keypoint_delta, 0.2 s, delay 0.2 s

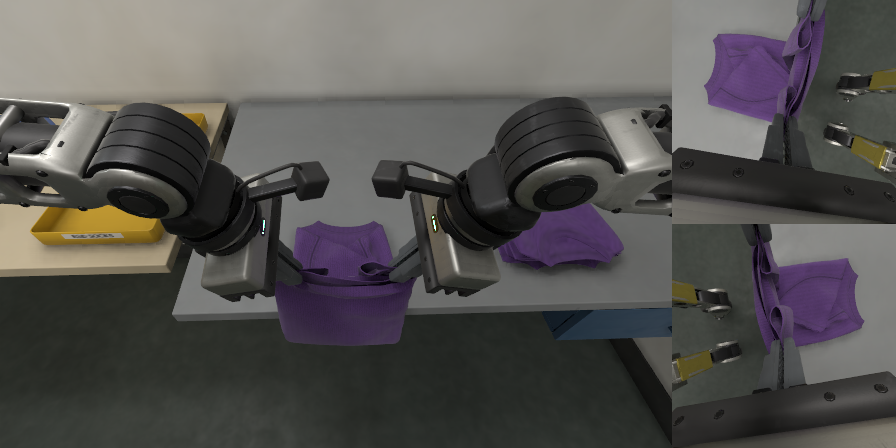R 78 330 217, -34 93 17, -3 -19 98, 3. L -54 331 214, 33 93 18, 2 19 -98, 4. Base. Head 0 49. Camera 1302, 0 75 66, 100 0 0

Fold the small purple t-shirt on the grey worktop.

R495512538509504494509507485 L503511537491502495491506486 E499499
